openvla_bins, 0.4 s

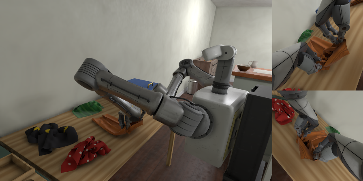R 23 183 1199, -7 95 31, -96 -15 23, 0, tips 17 44 135, 26 56 136, 9 59 136, -11 51 132. L -62 223 1128, -7 95 31, 51 30 -80, 0, tips 17 -41 134, 26 -56 136, 6 -54 135, -11 -51 131. Base. Camera 1426, 7 -95 -31

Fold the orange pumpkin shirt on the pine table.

110 101 136 126 128 128 0 128 128 128 128 128 128 128 128 128 128 128 128 112 106 136 127 132 128 0 128 127 128 128 128 128 128 128 128 128 128 128 128 128 128
